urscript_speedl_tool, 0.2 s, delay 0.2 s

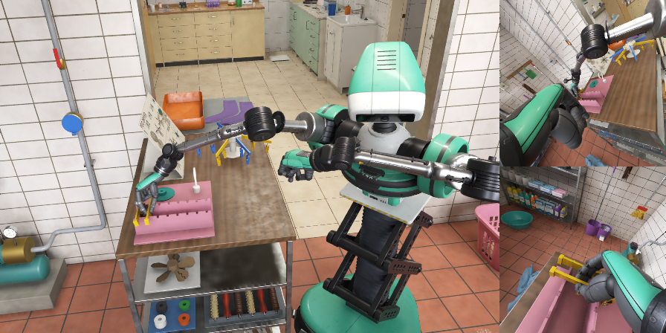R -386 822 1162, 4 93 -37, -99 0 -12, 2, tips 15 39 124, 23 56 125, 7 56 125, -10 42 57, -22 41 52. L 96 602 980, -26 93 25, 69 36 -63, 0, tips 21 -44 80, 17 -48 124, 6 -44 74, -10 -40 66, -22 -39 60. Base. Camera 907, -2 49 87, 100 4 0

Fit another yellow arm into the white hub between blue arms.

speedl(in_tool([0.026, 0.000, -0.061, 0.00, 0.00, 0.00]), a=5) # right
rq_move(255) # right
set_thumb([0.000, 0.000, 0.000]) # right
set_index([0.000, 0.000, 0.000]) # right
set_middle([0.000, 0.000, 0.000]) # right
set_ring([-0.005, 0.004, -0.002]) # right
set_little([0.000, 0.000, 0.000]) # right
speedl(in_tool([0.000, 0.000, 0.000, 0.00, 0.00, 0.00]), a=5) # left
rq_move(255) # left
set_thumb([0.000, 0.000, 0.000]) # left
set_index([0.000, 0.000, 0.000]) # left
set_middle([0.000, 0.000, 0.000]) # left
set_ring([0.000, 0.000, 0.000]) # left
set_little([0.000, 0.000, 0.000]) # left
set_base([0.000, 0.000, 0.00])
